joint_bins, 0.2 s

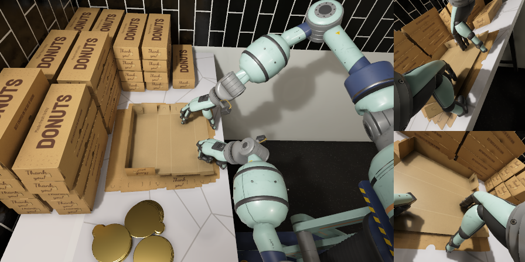R joints -34 109 10 114 -123 42 -109, 492 -457 20, -5 1 -100, 96 -29 -5, 96, tips 15 -12 123, 21 106 124, 4 109 125, -13 107 122. L joints 72 -18 -91 76 32 -68 65, 457 -309 1, 11 -8 -99, -79 59 -13, 28, tips 16 -17 106, 16 -77 107, 6 -44 74, -10 -40 66. Torso joints 254. Camera 548 146 701, -5 -64 -77, -100 2 5

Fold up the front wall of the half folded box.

128 128 128 128 128 128 128 255 128 128 128 128 128 128 128 127 128 128 128 128 128 128 129 127 129 128 127 73 128 128 128 128 128 128 128 128 128 128 128 128 128
